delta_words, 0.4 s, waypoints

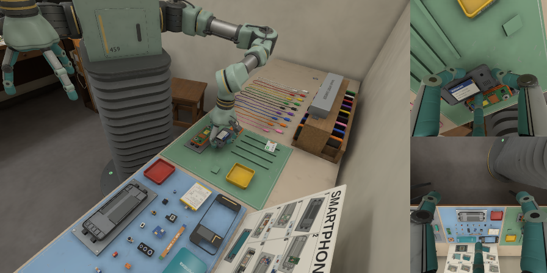R -352 270 485, 0 100 0, 89 0 45, 142, tips 0 -82 147, 71 41 147, -71 41 147. L 86 541 615, -3 100 -3, -55 -4 -83, 54, tips 0 34 146, 30 -18 146, -31 -18 146. Base. Camera 584, 4 65 76, 100 -6 0

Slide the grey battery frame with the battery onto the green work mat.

R right 0 tipaway 0 L right 76 down 12 near 28 tipaway 0 close 15t500492498i487506496m514507496 B500500500
